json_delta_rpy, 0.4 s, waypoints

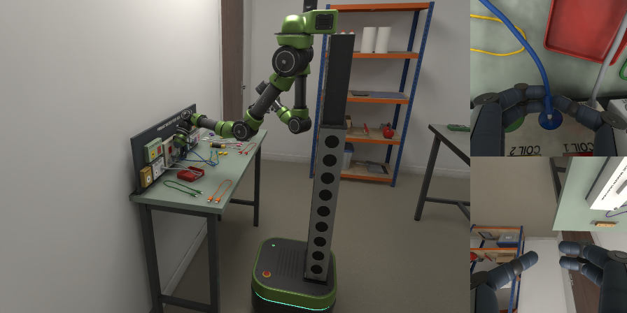R 253 -520 1053, 13 -59 -80, 98 20 1, 27, tips 0 -22 129, 12 21 131, -12 21 130. L 648 130 916, 12 1 -99, 17 99 3, 6, tips 0 12 128, 12 -12 130, -12 -11 130. Base. Camera -30 1507 1544, 24 -90 -37, -97 -26 0

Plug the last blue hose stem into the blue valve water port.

{"right": {"position": {"x": 0.1, "y": 0.0, "z": -0.1}, "rotation": {"roll": 0.1, "pitch": 0.0, "yaw": 0.0}, "thumb": {"thumb_x": 0.0, "thumb_y": -0.7, "thumb_z": 0.2}, "index": {"index_x": 0.0, "index_y": 0.3, "index_z": -0.3}, "middle": {"middle_x": 0.0, "middle_y": 0.7, "middle_z": -0.2}}, "left": {"position": {"x": 11.1, "y": 0.6, "z": 0.9}, "rotation": {"roll": -0.1, "pitch": -0.2, "yaw": 0.0}, "grip": 0.00, "thumb": {"thumb_x": 0.0, "thumb_y": -7.5, "thumb_z": -3.7}, "index": {"index_x": 0.0, "index_y": 6.0, "index_z": -3.1}, "middle": {"middle_x": 0.0, "middle_y": 7.4, "middle_z": -4.0}}, "base": {"forward": 0.0, "left": -0.1, "turn_left": 0.0}}
